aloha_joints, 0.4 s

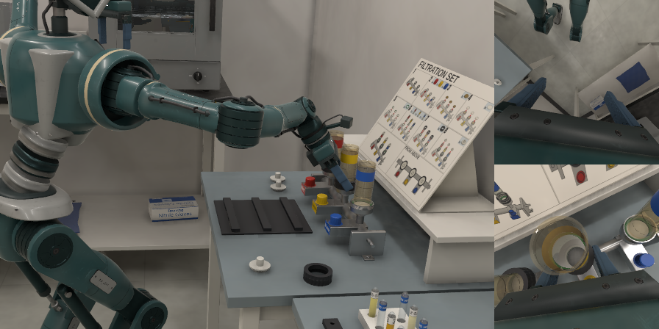R joints 74 84 -81 103 -130 73 78, 470 -556 870, 38 -48 -79, -78 -63 0, 58. L joints 145 49 -103 116 -46 100 -113, 309 184 1120, 0 0 -100, 0 100 0, 110. Torso joints 309. Base. Camera -724 -1324 1391, 69 64 -33, 69 -72 5
[2.523, 0.847, -1.804, 2.021, -0.800, 1.751, -1.971, 1.00, 1.285, 1.461, -1.418, 1.792, -2.277, 1.266, 1.369, 0.53, 0.309, 0.000, 0.000, 0.000]

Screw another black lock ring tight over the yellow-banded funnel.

[2.523, 0.849, -1.804, 2.022, -0.800, 1.751, -1.971, 1.00, 1.361, 1.336, -1.474, 1.705, -2.295, 1.497, 1.639, 0.48, 0.309, 0.000, 0.000, 0.000]
